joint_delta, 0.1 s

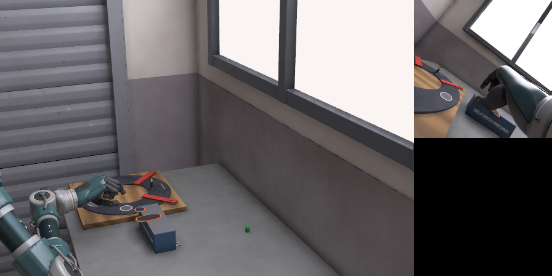R joints 31 35 -79 131 -51 -81 79, 464 6 98, 80 7 -59, 59 7 80, 10, tips 15 29 124, 15 65 126, 7 43 74, -10 40 66, -21 39 59. Torso joints 634. Base. Camera 66 -1438 783, 41 85 -33, 90 -44 -2

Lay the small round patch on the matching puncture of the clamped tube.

R486541508520486502519501t500500500i499500500m500500500r500500500l500500500 B500500500
